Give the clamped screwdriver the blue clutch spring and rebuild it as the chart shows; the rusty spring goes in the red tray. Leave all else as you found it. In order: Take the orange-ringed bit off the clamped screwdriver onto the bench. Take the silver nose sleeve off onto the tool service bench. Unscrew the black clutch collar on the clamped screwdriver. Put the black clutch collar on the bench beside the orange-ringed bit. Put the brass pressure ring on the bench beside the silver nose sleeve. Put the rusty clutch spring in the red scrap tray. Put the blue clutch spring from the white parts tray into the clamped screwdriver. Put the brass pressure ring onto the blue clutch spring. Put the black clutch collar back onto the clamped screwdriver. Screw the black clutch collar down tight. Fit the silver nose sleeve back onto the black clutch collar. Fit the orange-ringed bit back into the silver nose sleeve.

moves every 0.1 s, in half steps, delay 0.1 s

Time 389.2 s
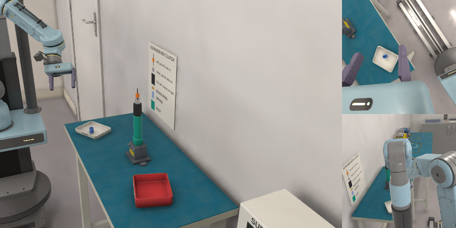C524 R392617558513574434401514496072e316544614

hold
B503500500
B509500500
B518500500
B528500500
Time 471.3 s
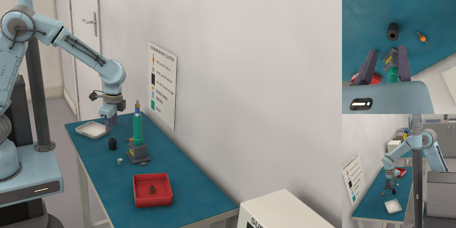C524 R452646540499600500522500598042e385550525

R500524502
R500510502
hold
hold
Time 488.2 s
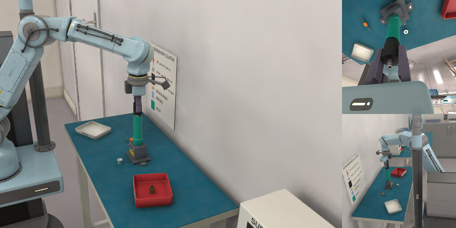C524 R476619518500600500515500401027e396557530

R492504499500576502500
R494504500500550502500
R498504500500524502500
hold
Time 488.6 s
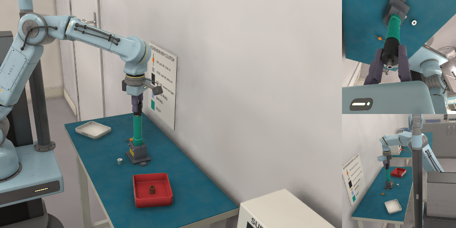C524 R474619518500600500460500408027e395556534

hold
R498504496502500502510
R499502492502496502500
R502500494500472500500
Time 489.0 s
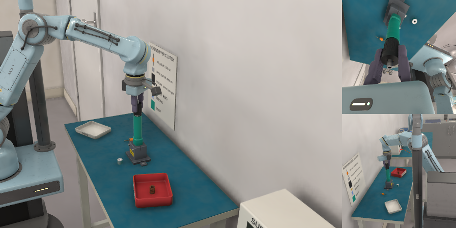C524 R474620518500600500457500410030e395556534

R506500496500444500500
R512500499500420500500
R514500499500404498500
R514500503502396498500
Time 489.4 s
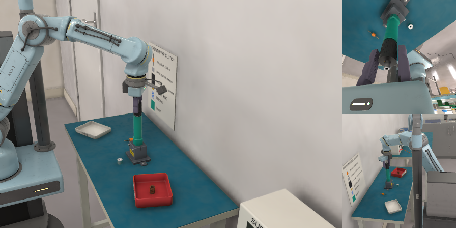C524 R475620517500600500493500400037e396557531

R514500505502394500500
R513500509500394500500
R511500511500392498500
R509498513500390498500
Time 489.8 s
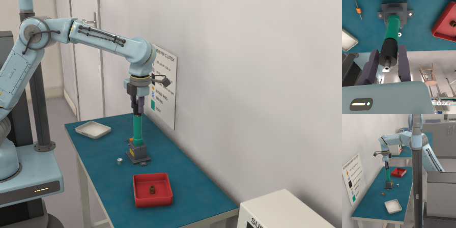C524 R478620518500600500567500426037e398558527

R507500515500390500500
R503500516502388500500
R499500514502390500500
R495500514500390498500
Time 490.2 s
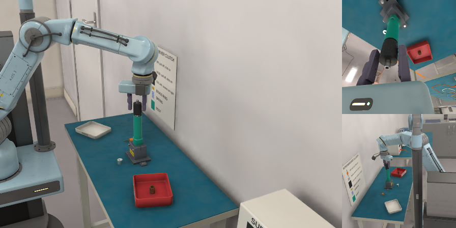C524 R480620521500600500600500500037e399558523

R493500514500390498500
R489500513500390500500
R487500509500394500500
R487500507502394500500
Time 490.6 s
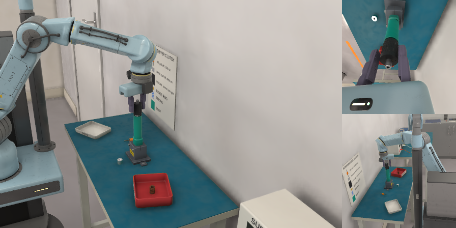C524 R478620524500600500567500574037e398557520

R486500503502394500500
R486500503500396498500
R484498499500396498500
R484500497502394500500
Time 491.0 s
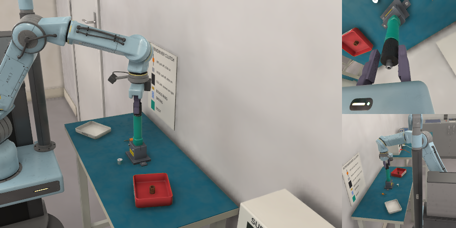C524 R475620525500600500493500600037e395556516

R487500491502396500500
R489500489500398498500
R491500489500398498500
R495500488502400500500
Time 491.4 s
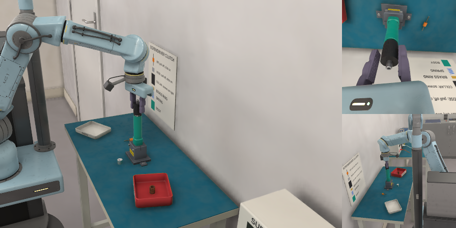C524 R472620523500600500418500558037e393555511

R497500486502400500500
R499500486502400498500
R499500486500400498500
R503502484500398500500
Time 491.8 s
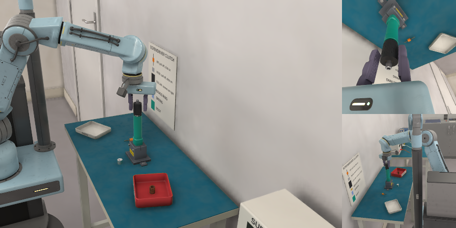C524 R472619521500600500400500495037e392556507

R507500486502398500500
R509500489502406500500
R509500493500420498500
R506500496500444498500
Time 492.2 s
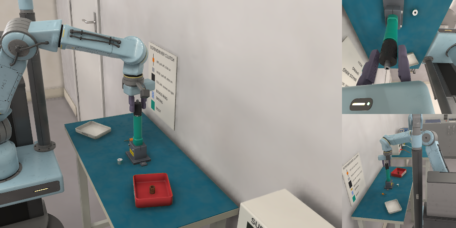C524 R473620518500600500431500428037e394558502

R502500498500474500500
hold
hold
hold
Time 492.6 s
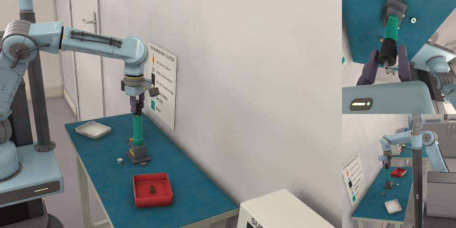C524 R474620517500600500451500413037e395559500

R502500502502502500463
R504498506502506500500
R500500506500526500500
R496500506498552500500
R494500504498576502500
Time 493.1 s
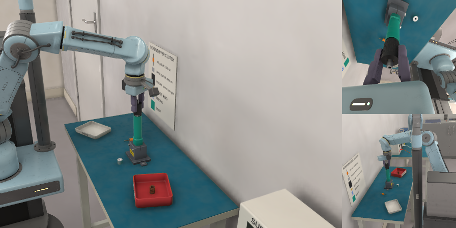C524 R474619518500600501444500417028e395559501

R494502506500594502500
R493502508498600502500
R495502508498600502500
R497502508498600502500
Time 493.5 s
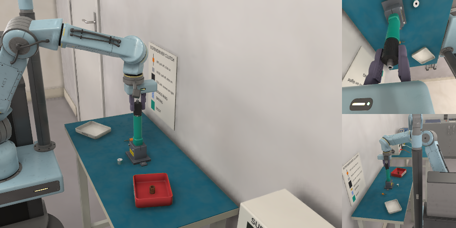C524 R473619520500600501405501469027e393557505

R499502508498600504500
R501502508498600504500
R505502508498604504500
R506502506500606504500
